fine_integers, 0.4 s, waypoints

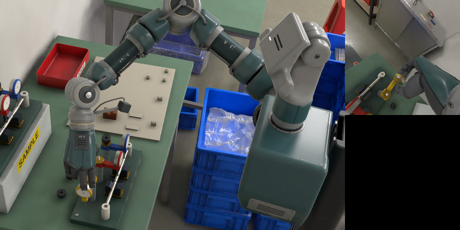R 483 79 167, 2 -9 -100, -34 93 -9, 33, tips 15 23 124, 24 70 125, 7 71 125, -10 40 66, -22 39 60. Base. Camera 115 884 1183, 16 -73 -67, -95 -29 10
48304,7877,16722,-5480,30896,-1448,3266,1519,2280,12414,2397,7028,12523,678,7065,12504,-981,4008,6582,-2161,3927,5959,0,0,0

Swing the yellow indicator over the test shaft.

48775,9569,16172,-1716,31182,-1644,3188,1539,2265,12411,2395,7033,12521,676,7071,12501,-985,3978,6625,-2140,3957,5963,-5,-66,-3
